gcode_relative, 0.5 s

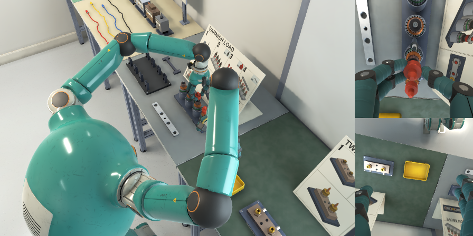R 328 -292 362, 0 0 -100, 0 100 0, 126, tips 0 -75 146, 12 74 147, -12 74 147. L 571 29 143, -1 4 -100, 97 -26 -2, 20, tips 0 19 145, 12 -18 146, -12 -18 146. Base. Camera -135 -647 1144, 42 49 -76, 73 -68 -4

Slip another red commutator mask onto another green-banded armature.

T2 G91 G1 X-0.3 Y-0.9 Z-27.0 A0.7 B0.1 C-0.1 S5.1
